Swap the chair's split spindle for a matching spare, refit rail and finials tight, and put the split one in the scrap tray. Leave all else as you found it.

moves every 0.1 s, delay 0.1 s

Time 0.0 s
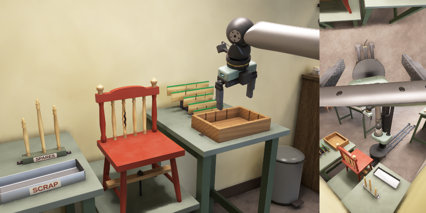C517 R558570480507596529588480544110e625534411

hold
B504500505
B516500518
B531500535
B543499549
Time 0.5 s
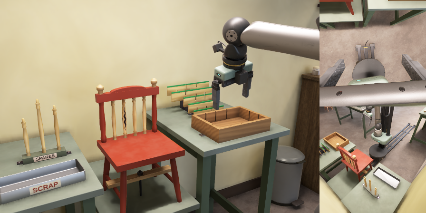C517 R553570481506596529586480547110e624534414

B552497559
B556495565
B554493564
B548491558
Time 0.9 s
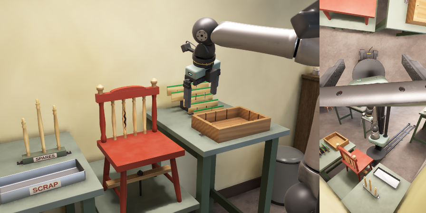C517 R529570489501596530576480562110e612534434

B538490548
B525492533
B512496516
hold
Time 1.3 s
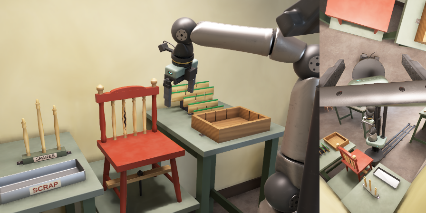C517 R514570493497596529567480571110e602534451

hold
hold
hold
hold
hold
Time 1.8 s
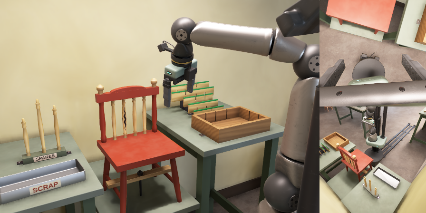C517 R514570493497596529567480571110e601534451

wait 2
Re501495500
R500501500
Re502492501
Re502491501
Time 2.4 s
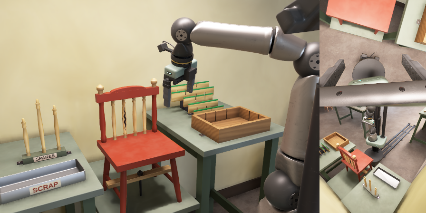C517 R514570493497596529567480571110e602532452

Re502489500
Re502489500
Re502488501
Re502487501
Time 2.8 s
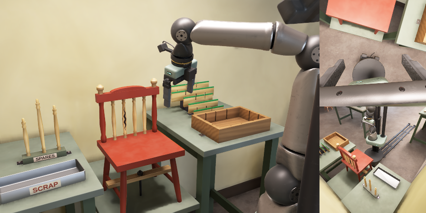C517 R514570493497596529567480571110e603528452

Re502485500
Re502484500
Re502483501
Re501482501
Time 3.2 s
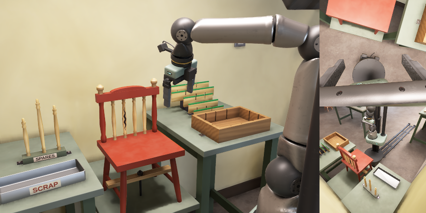C517 R514570493497596529567480571110e603522452

Re501481500
Re500480500
Re500480500
Re499480500
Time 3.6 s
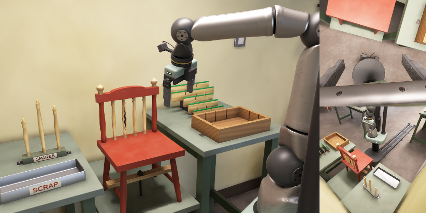C517 R514570493497596529567480571110e604513452

Re498480499
Re498480499
Re498480500
Re497480500
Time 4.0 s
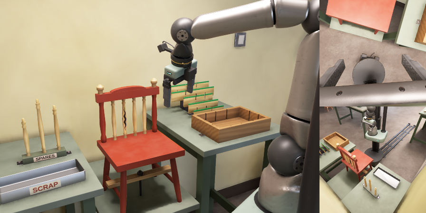C517 R514570493497596529567480571110e603504452

Re496480499
Re496480499
R500500500e495480499
Re495480499
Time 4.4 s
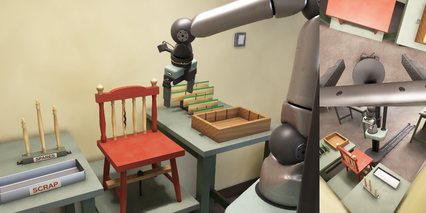C517 R514570493497596529567480571110e601495452

Re494480499
Re493479499
Re492479499
Re492479498
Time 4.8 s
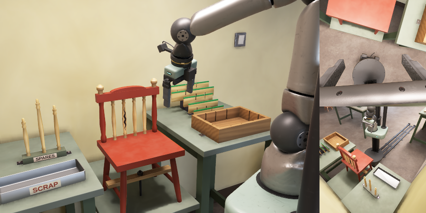C517 R514570493497596529567480571110e599486451

Re491479498
Re490479498
Re490479498
Re489479498
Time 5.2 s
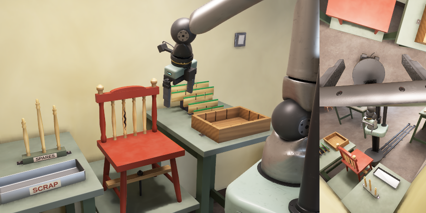C517 R514570493497596529567480571110e595477450

Re488479498
Re487479498
Re487481497
Re489484497
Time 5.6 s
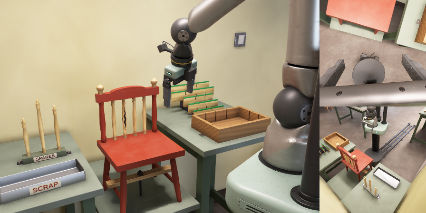C517 R514570493497596529567480571110e589467449

R500499500e491487498
Re492488499
Re492489499
Re493491499
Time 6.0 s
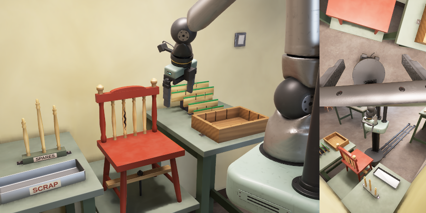C517 R514570493497596529567480571110e584461449

Re494493499
hold
Re496495499
hold
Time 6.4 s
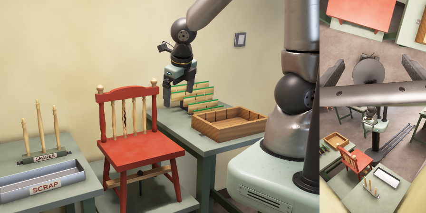C517 R514570493497596529567480571110e582458448

R500499500
hold
hold
hold
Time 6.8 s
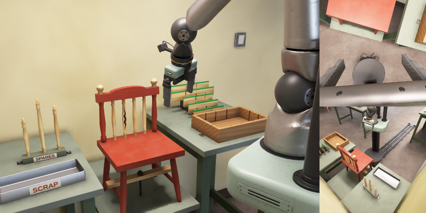C517 R514570493497596529567480571110e581457448

R499499505500503500500
R497499513499507501492
R494499524498514502500
R492498532498520503494
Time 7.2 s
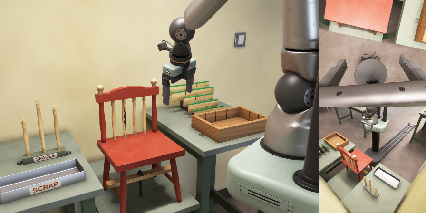C517 R514570497498596528573482566102e579457448

R491498538497524503500e467505504
R490498541497526504493
R490498542497528504500
R490498540497528504494
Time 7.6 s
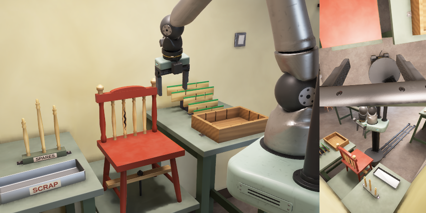C517 R510569514503597524593489534089e565459449

R490498539497527504500
R491498539497527504494
R491498538497528504500
R490498537497528504494
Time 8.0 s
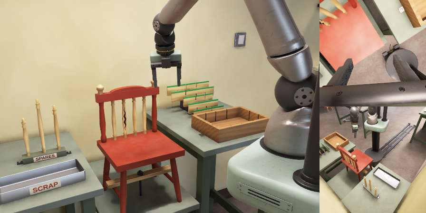C517 R506568529506598518600494498077e550466456

R490498538497527504500e471521521
R490498539497527504493
R490498538497528504500
R490498539497528504494
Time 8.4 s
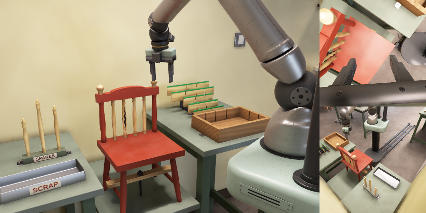C517 R501567549506599509588499452064e538475466

R489498541497527504500
R488498541497527504494
R489498539497525503500
R490498536498522503500
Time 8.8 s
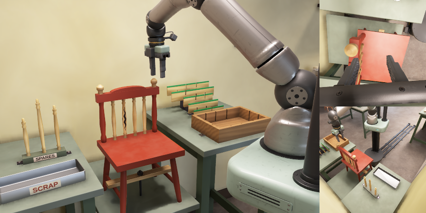C517 R497566567503600502560500420052e530487482

R493499527499515503500
R496499516499509502500
R498499506
R499500502500501500497
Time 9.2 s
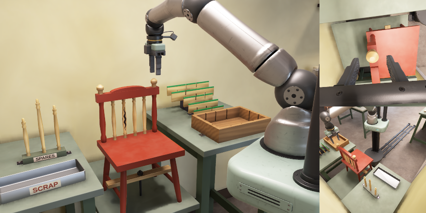C517 R494566577500600500542500409052e529497494

R500500500500500500497e497502498
R500500500
hold
hold
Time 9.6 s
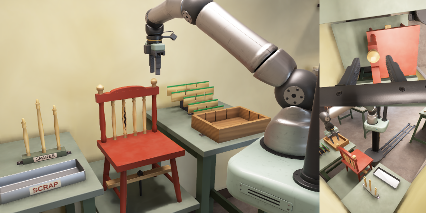C517 R494566577500600500542500409049e528498494

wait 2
R499503499501503500500
R498507499501507500500
R497513498500513500500
R497518498500518500495
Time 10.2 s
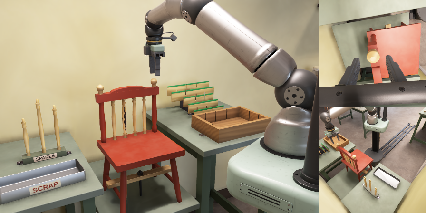C517 R494567576500600500537500407049e528498493

R497520499500518500500
R499520499500516500500
R500517500500513500500
R500511500500512500500
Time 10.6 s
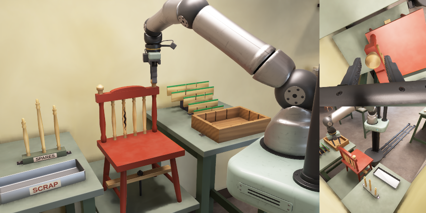C517 R493576576500600500511500401044e525501493

R500505500500525500500
R500502500500541500497e492508496
R500500500500547501500
R499500500500548501500
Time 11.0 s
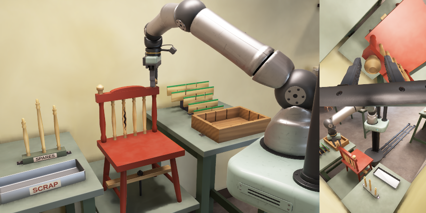C517 R493579576500600500481500402044e522504492

R500500500500549500500e492509496
R500500500500549500500
R500500500500548500500
R501500500499548500500e494508497
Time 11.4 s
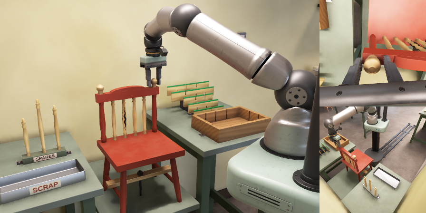C517 R493579576500600501414500449041e519507490

R499500500500548501500
R499500500500549500500
R501500500500549500500e493509498
R500500500500545500460
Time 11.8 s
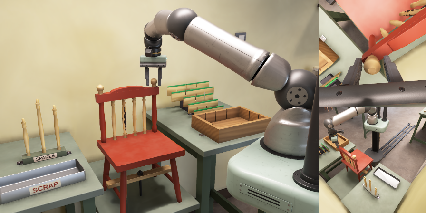C517 R493579576500600500402500521041e517510489

R499500499500528500500
hold
hold
hold
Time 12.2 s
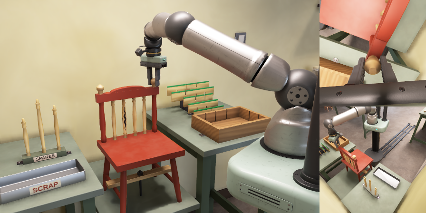C517 R493579576501600500420500560028e515513489

hold
R500500501500479501500
R500499501500458501500e504495501
R500499501500451500500
R500499500500450500500
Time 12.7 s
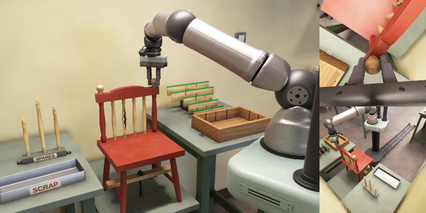C517 R493579576500600500405500533028e516512489

R500499501500449500500
R499499501500450500500
R499499501500451500500e506493503
R499499501500450500500
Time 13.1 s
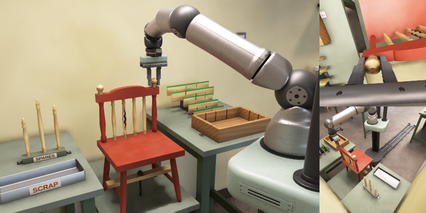C517 R493579576500600500409500458028e519507490

R499499501500450500500
R499499501500450500500e507494503
R499499500500450500500
R499499500500450500500
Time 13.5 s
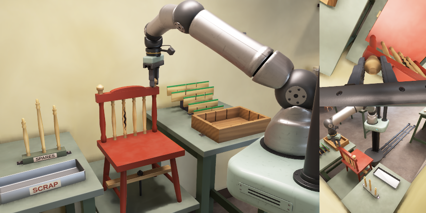C517 R493579576500600500464500407028e522504492

R499499500500450500500
R499499500500451500500e507495504
R499499500500451500500
R499499500500450500500
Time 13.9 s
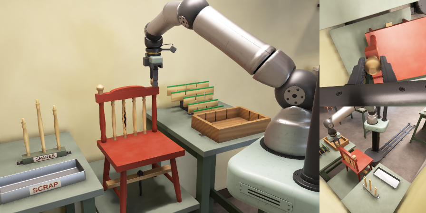C517 R493579576500600500538500407028e526501494

R499499500500450500500e507495504
R499499500500450500500
R499499500500450500500
R499499500500453500500
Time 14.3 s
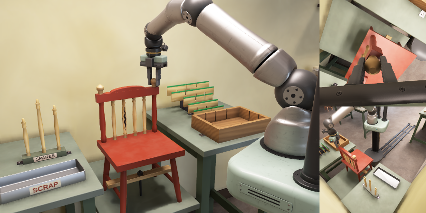C517 R493579576500600500587500451028e529499496

R499499500500463500500
R500499499500474500500
R500499499500479500500
R500500499500480500500e509496506
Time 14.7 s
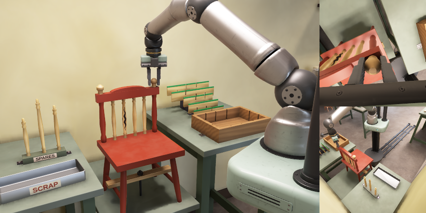C517 R493579576500600500599500516028e533497498

R500499500500482500511e519494512
R500499500500489500500
hold
hold
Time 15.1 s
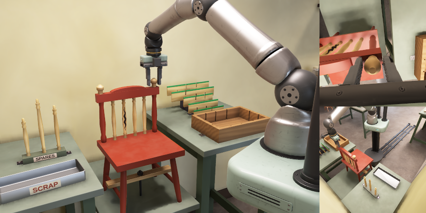C517 R493578576500600500592500540039e538496502

R501500500500506500500
R501500500500526500500
R500500500500545500500
R499501500500553500500
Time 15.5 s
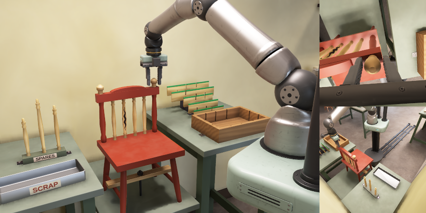C517 R493578576500600500597500524039e538496501

R500500500500555500500
R500500499500554500500
R500500500500554500500
R500501500500554500500
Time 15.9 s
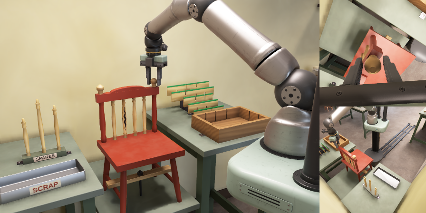C517 R493578576500600500583500445039e534497498

R500500500500554500500e489506493
R500500500500555500500
R499500500500555500500
R500500500500554500500
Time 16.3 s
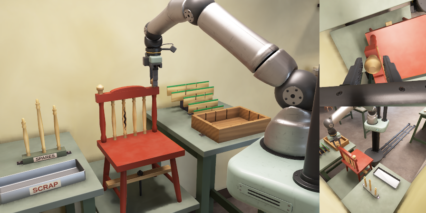C517 R493578576500600500515500401039e529499496

R500500500500554500500e489507494
R500500500500554500500
R500500500500554501500
R500500500500554501500
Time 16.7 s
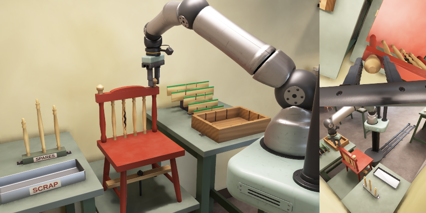C517 R493578576501600501437501423039e525502493

R500501500500554500500e490510495
R500501500500554500500
R500500499500555501500
R501499500500555501500e491508496
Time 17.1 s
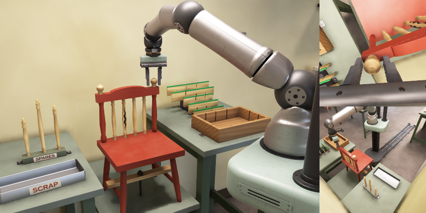C517 R493579576500600501400500494039e521505491

R499500500499554500500
R499501500499554500500
R500500501500554500500
R501500500500554500500e493509496
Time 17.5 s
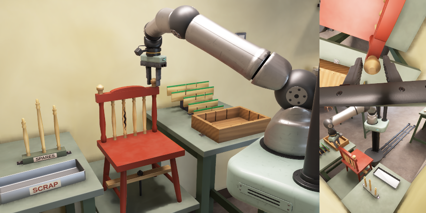C517 R493578576500600500429500570039e518509490

R500500500500554500500
R500500500500555500500
R500500500500555500500e494509496
R500500500500554500500
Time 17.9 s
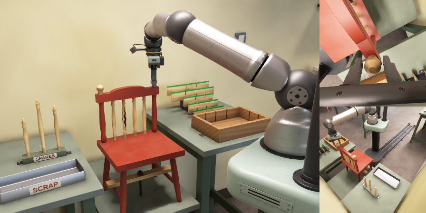C517 R493578576500600500505500600039e515512489

R500501500500549500500
R500500500500529500500
R500500500500509500500
R500500500
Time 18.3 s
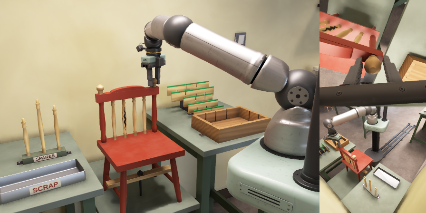C517 R493578576500600500565500576039e514515488

R500500500500500500461
hold
hold
hold
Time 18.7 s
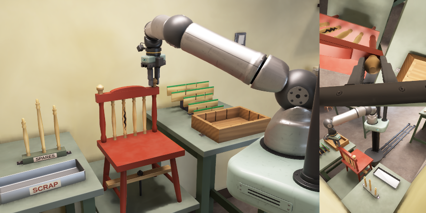C517 R493578576500600500566500575028e514515488

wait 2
R500500500500477500500e500500499
R500500500500453500500
R500500500500446500500
R500500500500446500500
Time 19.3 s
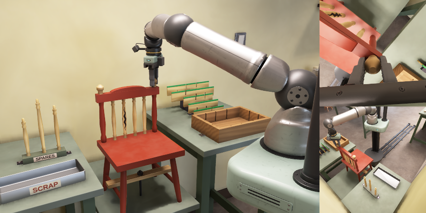C517 R493578576500600500526500596028e514514488

R500500500500446500500e505493501
R500500500500446500500
R500500500500445500500
R500500500500445500500
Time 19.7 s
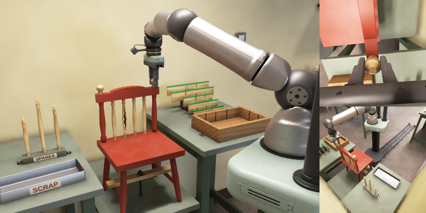C517 R493578576500600500447500585028e517510489

R500500500500446500500e506492502
R500500500500446500500
R500500500500446500500
R500500501500446500500
